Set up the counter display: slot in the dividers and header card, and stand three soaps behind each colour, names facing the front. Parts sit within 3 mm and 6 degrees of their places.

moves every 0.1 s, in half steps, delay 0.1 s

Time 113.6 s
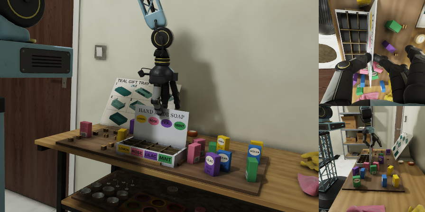C509 R505550528506599509544489589000t500488675i530595676m500509677r470598676e445381511

R497530497
R500528497e520518508
R500522500e513516510
R500516500e509512508
Re506506503
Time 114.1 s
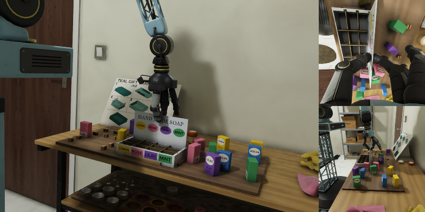C509 R505557528506599509544489589000t500488675i530595676m500509677r470598676e450385513

hold
hold
R500500500499500501500t500505498i500499501m500492497
Rt500502499i500499500m500497499
Rt500499500i500500499m500501500
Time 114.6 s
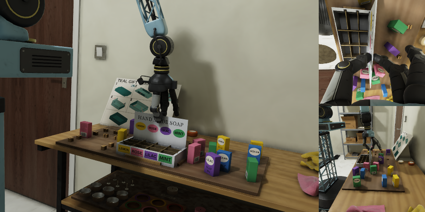C509 R505557528505599509544490589000t500488675i530595676m500509678r470598676e450385513

Ri500501500
R500498500t500499500i500501500m500501500
Rt500499500
Rt500497500m500503500
R500496500t500493500i500509495m500507500r500509495
R501486501t500490500i500517491m500510500r500515491
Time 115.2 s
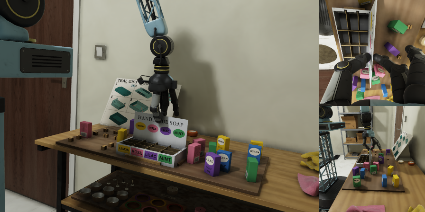C509 R504557528505600509545490589004t500485676i530596676m500513678r470598675e449385514

R500472503500502500500t500488500i500517490m500512500r500519487
R496452516497508497500t500487500i500515490m500512500r500517488e456472493
R492440534494516494500t500487500i500513490m500512500r500512490e435470500
R488448561493520493500t500487500m500512500r500507494e420486525
R484468582491524492500t500488500i500507495m500512500r500504497e415508549
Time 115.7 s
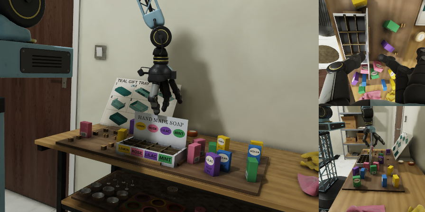C509 R504547532508599506551490586038t500468676i530619661m500530678r470621660e442380513

R481494596489528492500t500489500i500504497m500511500e421532566
R479514601489530492500r500501499e433550577
R481540593487532493500e445572587
R485572581486532492500e467588588
R490594558487530493500e488596581
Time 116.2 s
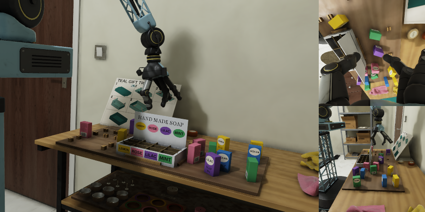C509 R500549555514599494570494571062t500457676i530625657m500542678r470624657e424389529

R493596533491524494500e500588565
R497580511494516497500
R499560501
R500536500
R500516500
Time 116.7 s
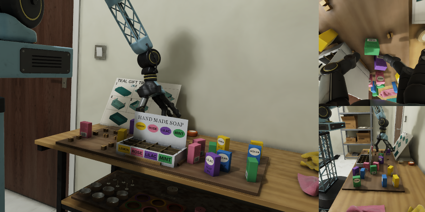C509 R499570561515598485580497560063t500456676i530625657m500542678r470624657e424410544

hold
hold
hold
R501512499t500503500m500498500
R501526499t500502500i500499501m500496500r500500501
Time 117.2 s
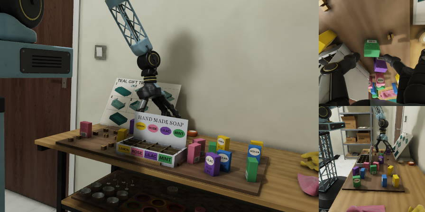C509 R499570561516598485580496560063t500456676i530625657m500542678r470624657e424410544

R501538499t500507499i500496503m500490499r500495504
R501536499t500501500i500500499m500498500r500499500
R500522500i500501499r500501499
R500506500501500499500r500505496
hold
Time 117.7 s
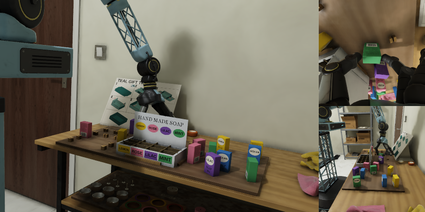C509 R499577561516598485580497561055t500459676i530624657m500538678r470620661e426415547

Rm500501500r500504497
hold
Rt500506500m500496501
hold
Rm500495501
Rt500503500m500494500
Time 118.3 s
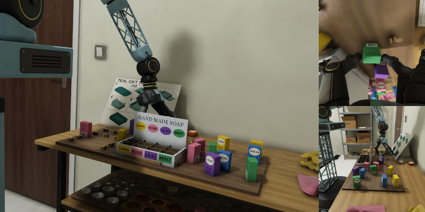C509 R499577561516598486580496560050t500462676i530624657m500536679r470624658e426415546

Rm500494500
Rt500502500m500493499
Rt500503500
Rt500505500
Rt500506500
Rt500507499
Rt500507499
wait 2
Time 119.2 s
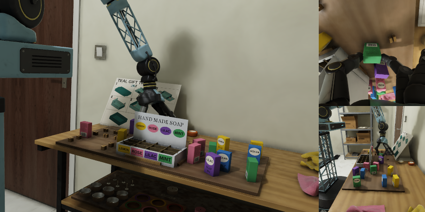C509 R499577561516598486580496560044t500466676i530624657m500533679r470624658e426415546

R500486500
R500466500
R501434499500502500500
R501406496500508500500
R503384491500520500500
R506374480500534500500e456436465
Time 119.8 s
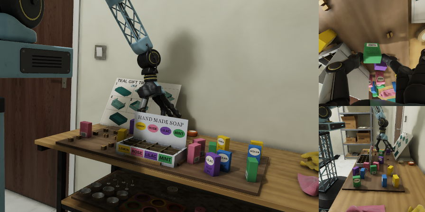C509 R499563560516598485582496558044t500466676i530624657m500533679r470624658e421403541

R510374462499542501500
R515384442499544501500
R523410414499544501500
R528438390499544501500
R530462375497544500500
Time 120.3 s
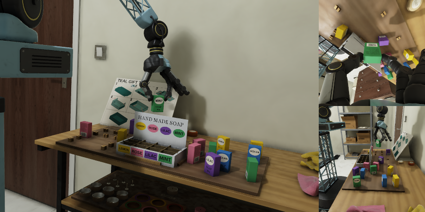C509 R502537549510598482596496529044t500467676i530624657m500534679r470624658e416390532

R532476371497544500500e524480476
R533484370497544500500e532486479
R532492371500544500500e539490480
R532512374500544500500
R527540381499544501500
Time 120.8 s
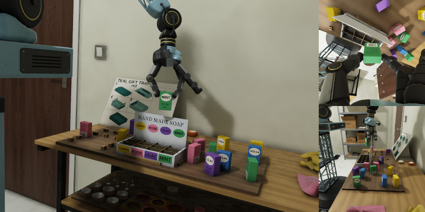C509 R509531517502598479600496492044t500467676i530624657m500534679r470624658e423384524

R522578409497542500500
R517606438497540500500
R507614467499528499500
R504604484500516500500
R501578496501506499500e543550520
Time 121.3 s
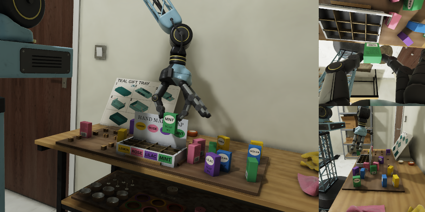C509 R513551497494598479591496458044t500467676i530624657m500534679r470624658e443396528

R500552500
R499524501501500499500
hold
hold
hold
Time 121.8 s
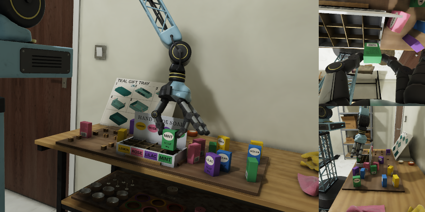C509 R513563496494598480590496456044t500467676i530624657m500534679r470624658e449404531

hold
R497506500499500499500
R496514501
R497524503
R500528503
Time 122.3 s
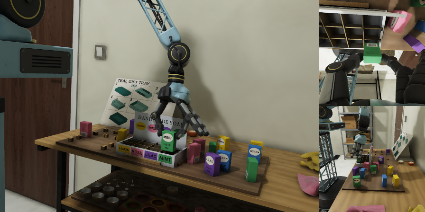C509 R513564496495598479589495456044t500467676i530624657m500534679r470624658e449405531

R500534500
R499534499
R499534499
R500532500
R500526500
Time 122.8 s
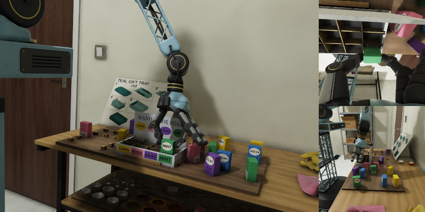C509 R513573496494598479590495456044t500467676i530624657m500534679r470624658e454410533

R500518500
R500510500
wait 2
R500500500t500499500m500495499
R500498500m500498500r500501500
Rm500501500
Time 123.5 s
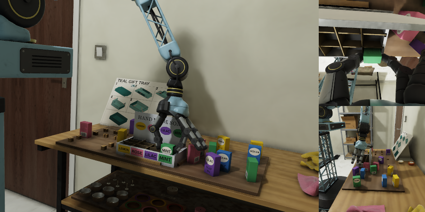C509 R513576496495598479590495456044t500466676i530624657m500534679r470624658e456413533

R500496500
R501482501t500500499m500501500
R504464501t500499500m500501500
R524440501501500499500t500497500m500503500
R550428501506498497500t500493500m500506499e491460477
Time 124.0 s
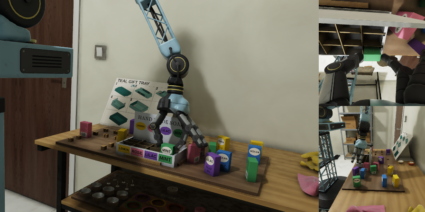C509 R513571497495598479590495456047t500464676i530624657m500535679r470624657e453408532

R591440502510496496500t500491500m500507499
R619466502514492494500
R637492503514492494500t500496500
R640504506517492494500
R636512513518492493500
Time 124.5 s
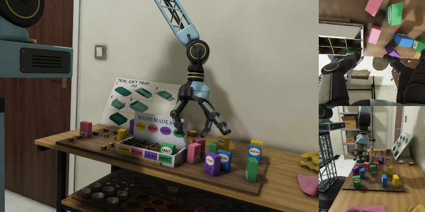C509 R536561497499599487591496459063t500456676i530624657m500542679r470624657e463405524

R636512525518492493500e583538456
R633512536517492491500e573546466
R629512551517492491500e569550467
R622512564518492493500e563552467
R616514573518492493500e561558470
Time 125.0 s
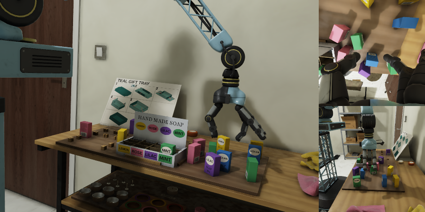C509 R569564504504600501594496465063t500456676i530624657m500543679r470624657e482416514

R612514583520492491500e556564474
R607514588520492491500e554570477
R598514583517492494500e548578483
R587516574513494496500e544576481
R561520555e531566488
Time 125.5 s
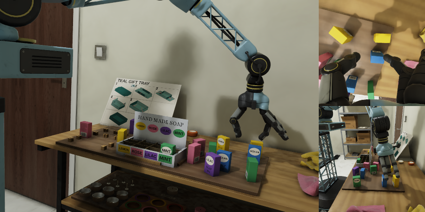C509 R597567524508599515596496471063t500456676i530624657m500543679r470624657e496433509

R538520535506500497500e521546490
R516514515e510524496
Re503504497
hold
hold
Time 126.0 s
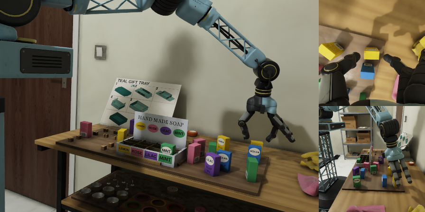C509 R607570531509598518596496472063t500456676i530624657m500543679r470624657e501444507

hold
hold
R500514500t500502500m500498500
R501528499m500496499
R501538499t500507499i500496503m500490498r500497503
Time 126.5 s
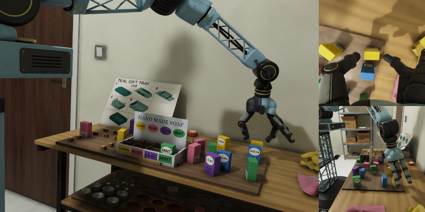C509 R607572531509598519596496472062t500456676i530624657m500542679r470624657e501444507

R503532500t500501500i500501500m500499500r500501499
R500520500t500501500m500501501r500501499
Rt500499500m500503501
Rr500503498
hold
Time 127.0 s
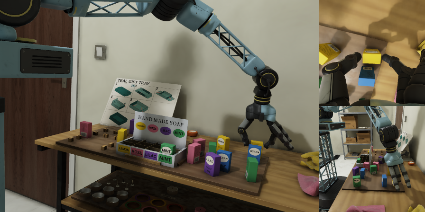C509 R607577531509598519596496472056t500459676i530624657m500539678r470623659e503449506

Rr500502498
Rt500506500m500495500r500501499
hold
Rm500495500
Rm500495500
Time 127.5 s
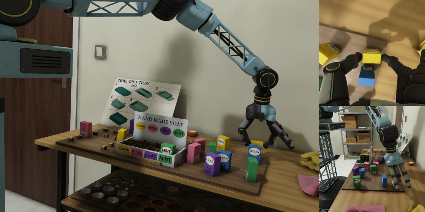C509 R607577531509598519596496472049t500463676i530624657m500535678r470625657e503449506

Rt500502500m500494500
Rt500503500
Rt500504500m500494500
Rt500505499m500494499
Rt500506499m500493499
Rt500507498m500492498
Rm500491498
Rt500507497
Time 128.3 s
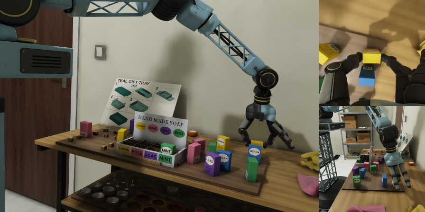C509 R607577531509598519596496472043t500465676i530624657m500532679r470625657e503449506

hold
R500498500
R500484500
R500464500
R497432497500494500500
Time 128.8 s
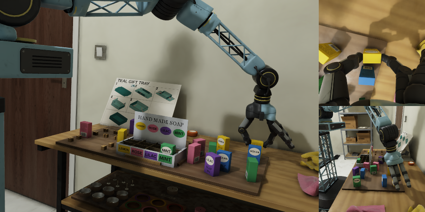C509 R607576531509598519596496472043t500465675i530624657m500532679r470625657e503448506

R489408492500484500500e482430496
R472394475500464500500e479408485
R449398455500446500500
R427422437500432500500
R412450424499426501500
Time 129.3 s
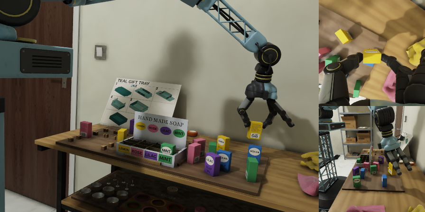C509 R600554525505598521600495499043t500466675i530624657m500532679r470625657e498429503

R402476420500424503500
R399486420500424503500
R393490426499424501500e480432458
R385490437497424503500e472436469
R378490456497424503500e467438476
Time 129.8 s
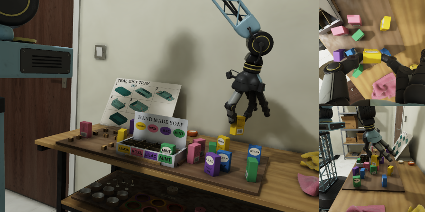C509 R574548507492598519580495560043t500466675i530625657m500532679r470625657e493407490

R374492468497424503500e463440480
R373492487499422501500e456444490
R368494502497422503500e452450500
R369494516497422503500e448454507
R367494524499424501500e445456513
